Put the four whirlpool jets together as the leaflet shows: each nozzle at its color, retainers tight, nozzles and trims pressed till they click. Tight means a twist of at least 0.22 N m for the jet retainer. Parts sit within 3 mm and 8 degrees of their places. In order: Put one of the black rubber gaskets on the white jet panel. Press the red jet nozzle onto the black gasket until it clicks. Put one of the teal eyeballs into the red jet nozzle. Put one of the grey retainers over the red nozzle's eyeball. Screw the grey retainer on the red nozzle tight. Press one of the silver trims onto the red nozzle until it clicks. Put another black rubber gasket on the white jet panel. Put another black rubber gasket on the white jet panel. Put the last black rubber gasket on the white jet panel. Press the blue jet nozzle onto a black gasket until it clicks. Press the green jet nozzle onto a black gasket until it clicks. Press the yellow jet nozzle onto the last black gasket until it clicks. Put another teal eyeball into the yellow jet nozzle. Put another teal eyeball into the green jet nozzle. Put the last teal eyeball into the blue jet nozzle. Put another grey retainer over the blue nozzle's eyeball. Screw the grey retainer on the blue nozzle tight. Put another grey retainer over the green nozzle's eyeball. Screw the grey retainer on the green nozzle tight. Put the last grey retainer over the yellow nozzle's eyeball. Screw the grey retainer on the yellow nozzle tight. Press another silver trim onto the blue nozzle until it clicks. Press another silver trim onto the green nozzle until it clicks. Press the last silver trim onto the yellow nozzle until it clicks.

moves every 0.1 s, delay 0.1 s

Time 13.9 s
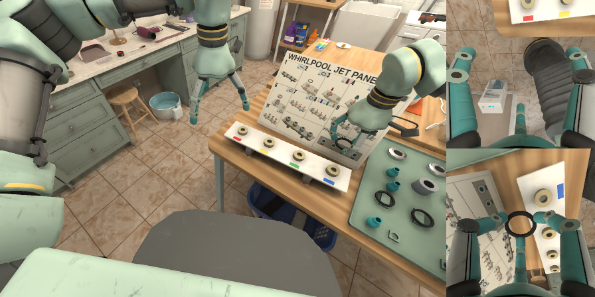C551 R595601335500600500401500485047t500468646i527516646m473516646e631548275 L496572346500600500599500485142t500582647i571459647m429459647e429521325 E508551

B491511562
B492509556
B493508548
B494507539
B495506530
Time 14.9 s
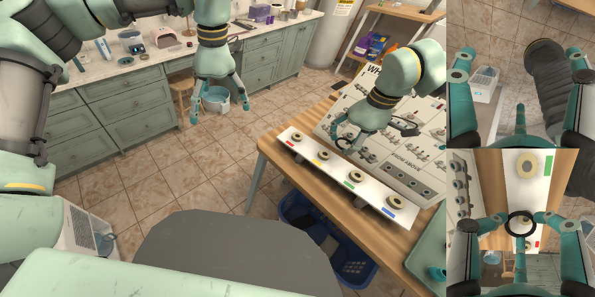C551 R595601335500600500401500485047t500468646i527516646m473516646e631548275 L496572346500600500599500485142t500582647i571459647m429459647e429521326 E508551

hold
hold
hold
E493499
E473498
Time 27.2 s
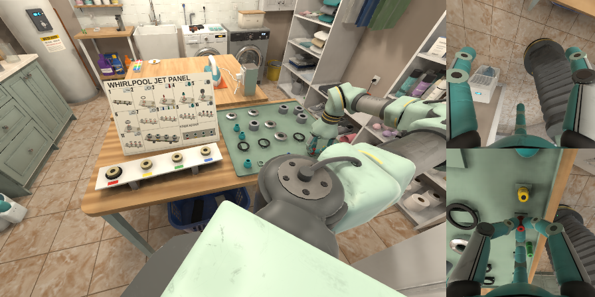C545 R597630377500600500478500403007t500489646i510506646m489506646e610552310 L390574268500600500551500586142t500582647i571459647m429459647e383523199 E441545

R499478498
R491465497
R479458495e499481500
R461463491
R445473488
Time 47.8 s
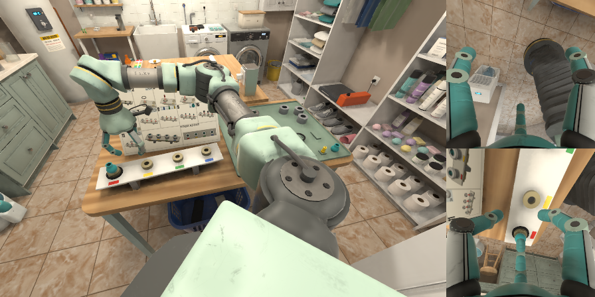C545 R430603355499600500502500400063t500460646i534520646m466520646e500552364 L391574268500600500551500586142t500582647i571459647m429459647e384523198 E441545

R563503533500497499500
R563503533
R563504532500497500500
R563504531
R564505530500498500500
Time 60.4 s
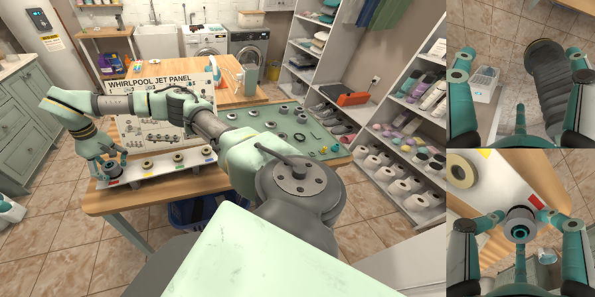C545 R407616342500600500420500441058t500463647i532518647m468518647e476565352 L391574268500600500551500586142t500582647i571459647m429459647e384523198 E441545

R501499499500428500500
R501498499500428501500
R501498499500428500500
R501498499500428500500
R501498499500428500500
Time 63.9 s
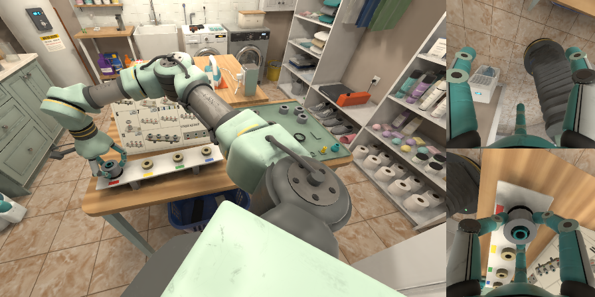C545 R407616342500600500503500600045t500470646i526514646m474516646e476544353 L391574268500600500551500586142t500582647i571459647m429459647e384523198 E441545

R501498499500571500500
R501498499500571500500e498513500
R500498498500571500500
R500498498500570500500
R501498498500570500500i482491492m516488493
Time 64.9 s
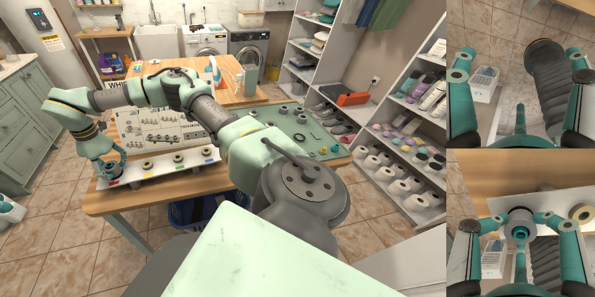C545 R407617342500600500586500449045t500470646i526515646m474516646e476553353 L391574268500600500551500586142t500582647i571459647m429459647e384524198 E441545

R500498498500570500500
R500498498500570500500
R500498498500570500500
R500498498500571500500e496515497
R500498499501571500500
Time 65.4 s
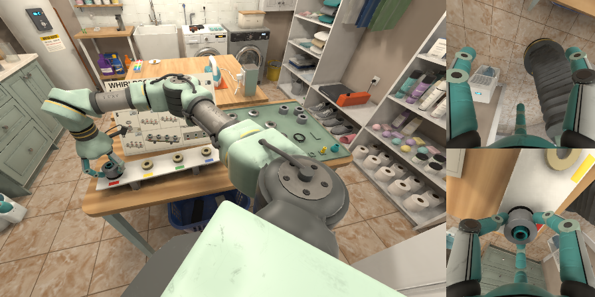C545 R407617342500600500516500401045t500470646i526515646m474516646e476557353 L391574268500600500551500586142t500582647i571459647m429459647e384524198 E441545

R500499499501571500500
R500498499500570500500
R500498499500570500500
R500498499500570500500t500511496i485493494m512490495
R500498499500570500500t500504499i495498499m504497499
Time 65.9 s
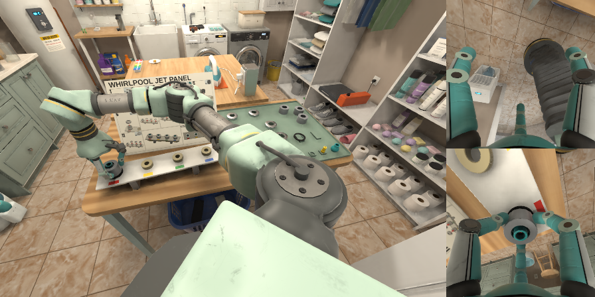C545 R407617342500600500426500433045t500470646i526515646m474516646e476562353 L391574268500600500551500586142t500582647i571459647m429459647e384523198 E441545

R500498499501567500500t500499500i501500500m499500500
R500499499501549500500t500498500i502501500m498501500
Rt500497500i502502500m497502500
R501499499500511500500t500497500i503503500m496502500
Rt500496500i504503500
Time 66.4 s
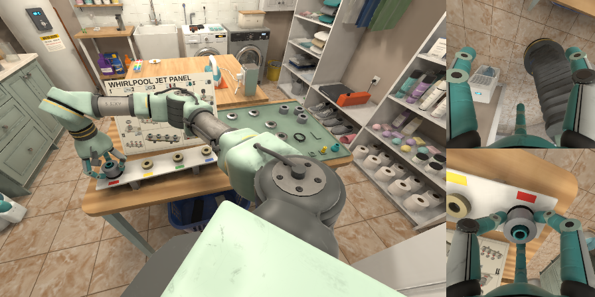C545 R407617342500600500400500497051t500466647i529516647m471518646e476566352 L391574268500600500551500586142t500582647i571459647m429459647e384523198 E441545

hold
hold
R501499499500478500500m499500500e497500498
R501499499500455500500
R501498499500438500500
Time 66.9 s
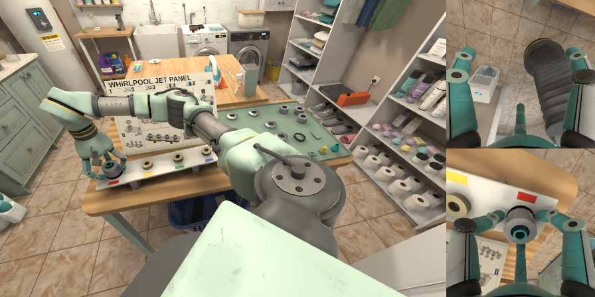C545 R407617342500600500401500488058t500463647i532518647m468519646e476566352 L391574268500600500551500586142t500582647i571459647m429459647e384523198 E441545

R501498499500432500500
R501498499500430500500
R501499499500429500500
R500498499500429500500
R501498499500429500500
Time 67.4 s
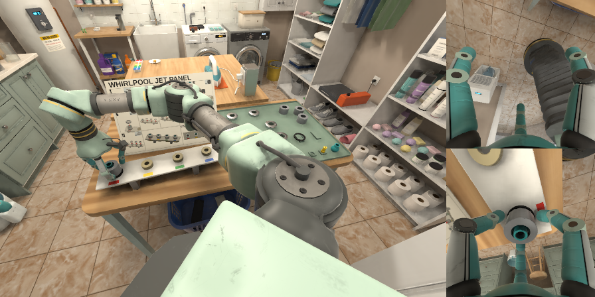C545 R407617342500600500452500412058t500463647i532519647m468519646e476561353 L391574268500600500551500586142t500582647i571459647m429459647e384523198 E441545

R501498499500429500500
R501498499500429500500
R501498499500429500500
R501498499500429500500
R501499499500429500500
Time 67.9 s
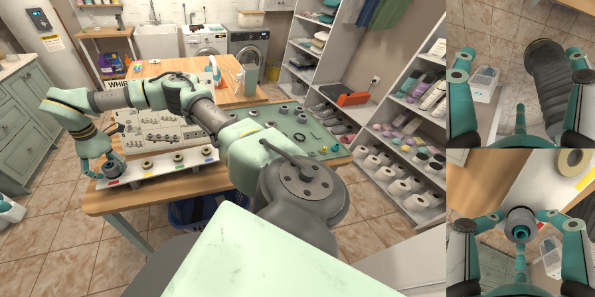C545 R406616342500600500548500412058t500463647i532519647m468519646e476555353 L391574268500600500551500586142t500582647i571459647m429459647e384523198 E441545

R501499499500429500500
R501499499500429500500
R501498499500429500500
R501498499500428500500
R501498499500428500500
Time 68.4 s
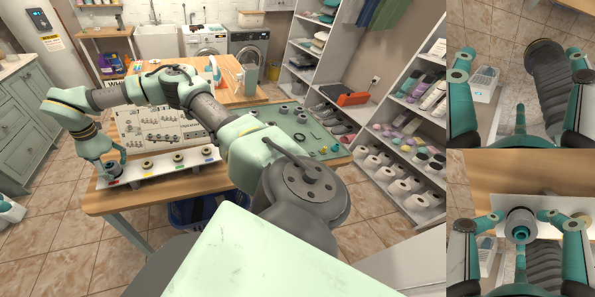C545 R407617342500600500600500493058t500463647i532519647m468519646e476550353 L391574268500600500551500586142t500582647i571459647m429459647e384523198 E441545

R501498499500429500500
R501499499500429500500e495496497
R501498499500429500500
R501499499500429500500
R501499499500429500500
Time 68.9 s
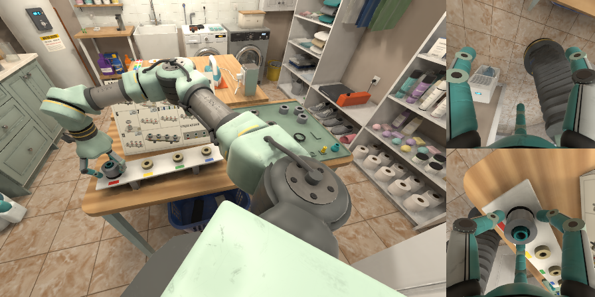C545 R406616342500600500560500580058t500463647i532519647m468519646e476547353 L391574268500600500551500586142t500582647i571459647m429459647e384523198 E441545

R501499499500429500500
R501498499500429500500
R501498499500429500500t500505500i496498500m503498500
R501498499500429500500m504498500
R501498499500432500500t500506500i496497500m504498500
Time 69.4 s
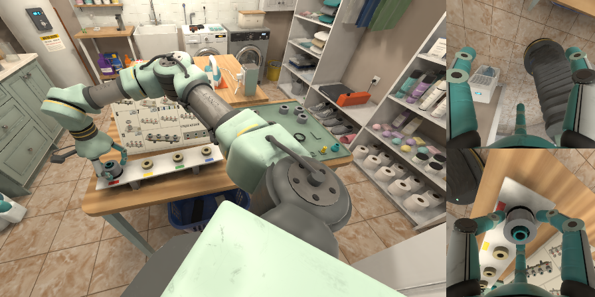C545 R407617342500600500465500594054t500465647i531518647m469518646e475543352 L391574268500600500551500586142t500582647i571459647m429459647e384523198 E441545

R501498499500451500500t500506500i496497500m504498500
R501499499500472500500t500501500i496497500m504498500
Ri495498500m499500500
Rt500505499i496498499m504497499
Rt500512496i490494496m511494496
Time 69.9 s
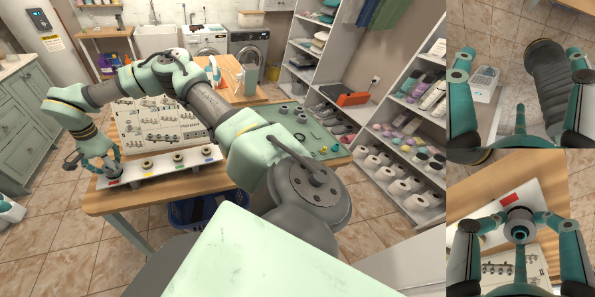C545 R406616342500600500422500563048t500468647i526515647m471516647e475542352 L391574268500600500551500586142t500582647i571459647m429459647e384523198 E441545

Rt500517494i484490493m519490493
R501499500500512500500t500517494i483490492m519490492
R501498500500533500500
R501498500500553500500m517489493
R501498499500565500500
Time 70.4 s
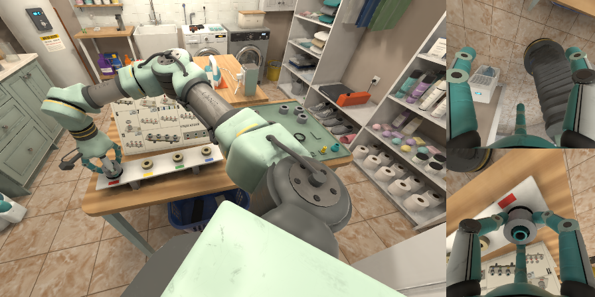C545 R406617342500600500436500577044t500470647i526514646m474516646e475542352 L391574268500600500551500586142t500582647i571459647m429459647e384523198 E441545

R501499499500570500500
R501499499500571500500
R501498499500571500500e498511500
R501498499500571500500
R501499499500571500500
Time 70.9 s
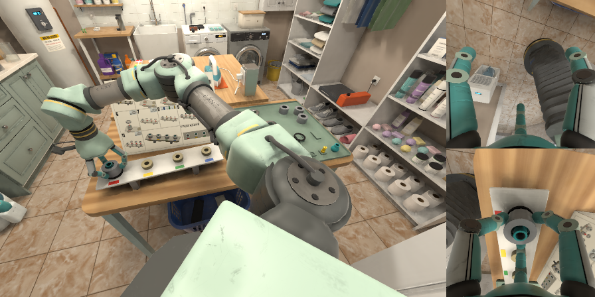C545 R407617342500600500536500593044t500470647i526514646m474516646e476546353 L391574268500600500551500586142t500582647i571459647m429459647e384523198 E441545

R501499499500571500500
R501499499500572500500
R501499499500572500500
R500499499500572500500i482491492m516488493
R500498498500571500500
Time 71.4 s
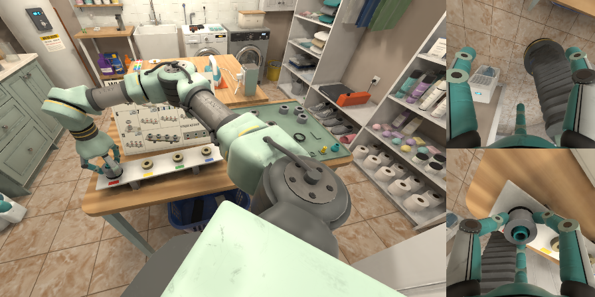C545 R407617342500600500596500529044t500470647i526514646m474516646e476548353 L391574268500600500551500586142t500582647i571459647m429459647e384523198 E441545

R500499498500571500500
R501498498500571500500e496514499
R500499498500571500500
R500499498500571500500
R500498498500571500500
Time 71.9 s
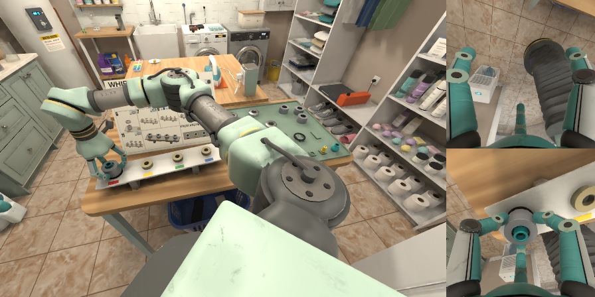C545 R407617342500600500577500436044t500471647i526515646m474516646e476552353 L391574268500600500551500586142t500582647i571459647m429459647e384523198 E441545

R500498498500571500500
R500499498500572500500
R500499498500572500500m515486493
R500498498500571500500
R500499499500571500500
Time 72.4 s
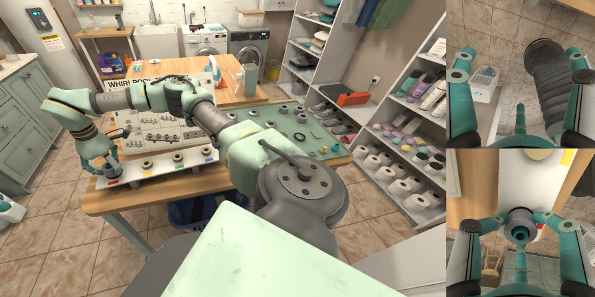C545 R407617342500600500487500401044t500471647i526515646m474516646e476557353 L391573268500600500551500586142t500582647i571459647m429459647e384523198 E441545

R499499499500571500500
R499499499500571500500e496518495
R499498499500571500500t500508498i490495497m508493497
R500499499501571500500t500501500i499500500m500500501
R500499499501560500500t500499500i501501500m499501500
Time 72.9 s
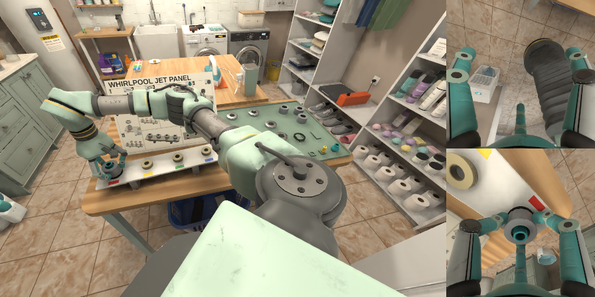C545 R407617342500600500410500457045t500470647i527514646m473516646e476563353 L391574268500600500551500586142t500582647i571459647m429459647e384523199 E441545

R500499499500539500500t500498500i502502500m497501500
Rt500497499i502502499m496502499
Rt500495499i504503500m496502500
Rt500495499
Rt500497500
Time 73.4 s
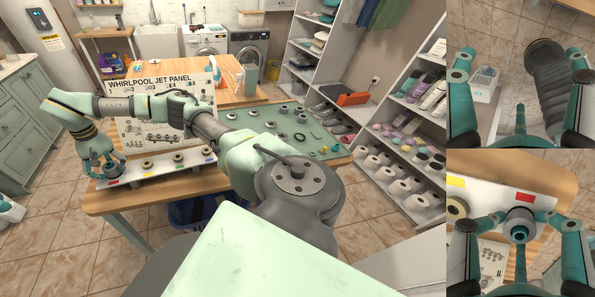C545 R406617342500600500400500499057t500463646i531517646m469518646e476567352 L391574268500600500551500586142t500582647i571459647m429459647e384523198 E441545

R501498499501496500500m499500500
R501498499501478500500
R501498499500456500500
R501499499500440500500
R501499499500432500500
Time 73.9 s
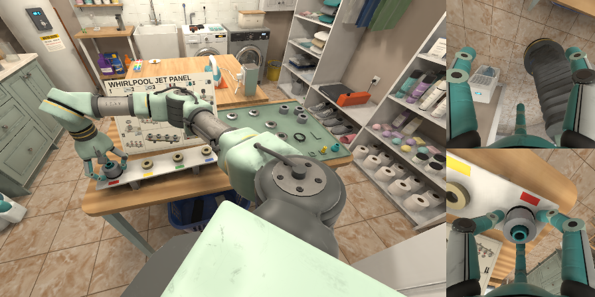C545 R407617342500600500404501471058t500462647i532518647m468518646e476565352 L391574268500600500551500586142t500582647i571459647m429459647e384523198 E441545

R501498499500430500500
R501498499500429500500
R501498499500429500500
R501498499500429500500
R501499499500429500500
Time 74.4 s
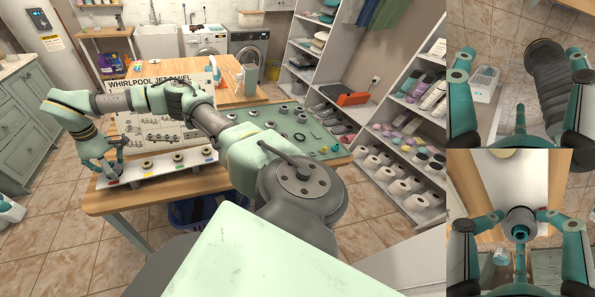C545 R406617342500600500471500404058t500462647i532518647m468518646e476559353 L391574268500600500551500586142t500582647i571459647m429459647e384523198 E441545

R501498499500429500500
R501499499500429500500
R501498499500429500500
R501499499500429500500
R501498499500429500500
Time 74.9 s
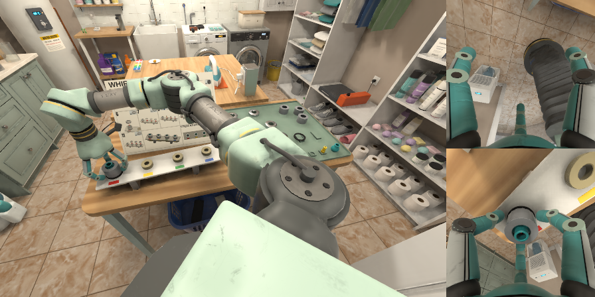C545 R406617342500600500564500424058t500462647i532518647m468518646e476554353 L391574268500600500551500586142t500582647i571459647m429459647e384523198 E441545

R501499499500429500500e497495498
R501498499500429500500
R501499499500429500500
R501498499500429500500
R501498499500429500500
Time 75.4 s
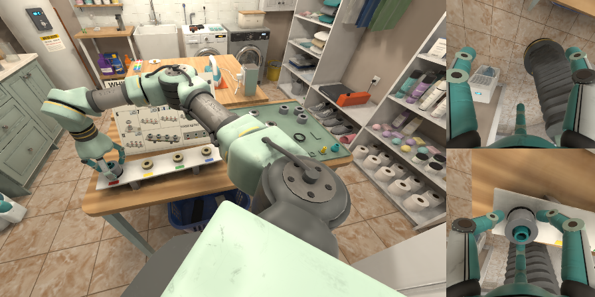C545 R406618342500600500597500522058t500462647i532518647m468518646e476550353 L391574268500600500551500586142t500582647i571459647m429459647e384523198 E441545

R501498499500429500500
R501499499500429500500
R501499499500429500500
R501498499500429500500
R501498499500429500500
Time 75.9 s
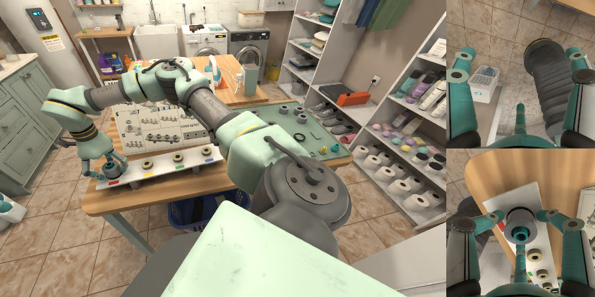C545 R406617342500600500534500594058t500462647i532518647m468518646e475546353 L391574268500600500551500586142t500582647i571459647m429459647e384523198 E441545

R501498499500429500500
R501498499500429500500t500504500i496498500m503498500
R501499499500429500500t500505500m504498500
R501499499500432500500t500505500i496498500m504498500
R501498499500451500500t500505500i496498500m504498500
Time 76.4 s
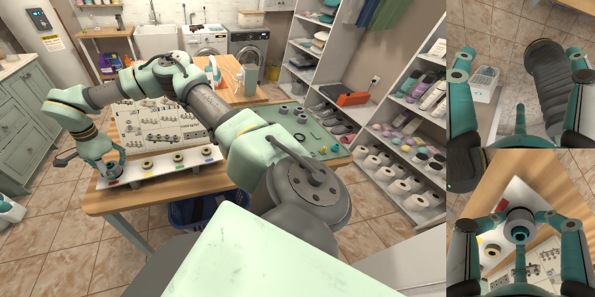C545 R406617342500600500448500585051t500466647i529517647m471517646e475543352 L391574268500600500551500586142t500582647i571459647m429459647e384523198 E441545

R501498499500472500500t500505500i496498500m504498500
Rt500499500i496498500m500501500
R501499500t500504499i496497499m505497499
Rt500510497i489493496m512493496
Rt500516494i483490492m519490492
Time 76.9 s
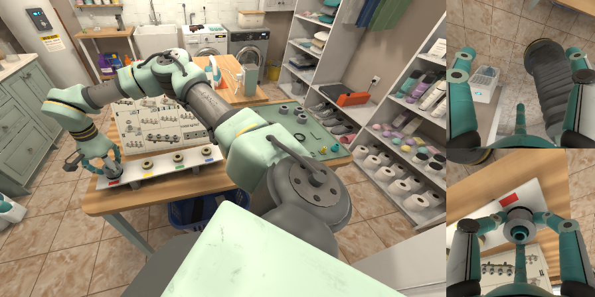C545 R406617342500600500422500563047t500468647i526515647m472516647e475542352 L391574268500600500551500586142t500582647i571459647m429459647e384523198 E441545

R501499499500512500500i483490492m519490492
R501498499500531500500m518490493
R501498499500550500500m517489493
R501498499500561500500t500514495i482491492
R501498499500565500500m516489493
